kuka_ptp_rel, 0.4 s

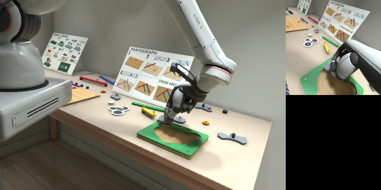R joints 78 48 94 -111 -77 94, 313 -428 50, 0 38 -92, 99 10 4, 0, tips 25 52 154, 26 80 156, 9 64 89, -15 61 79, -31 59 72. Torso joints 556. Base. Camera -452 -454 369, 94 15 -30, 19 -98 9

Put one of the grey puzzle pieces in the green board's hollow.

PTP_REL {A1 -0.03, A2 1.47, A3 -0.73, A4 -0.26, A5 0.08, A6 -0.60}
GRIP(0.2)
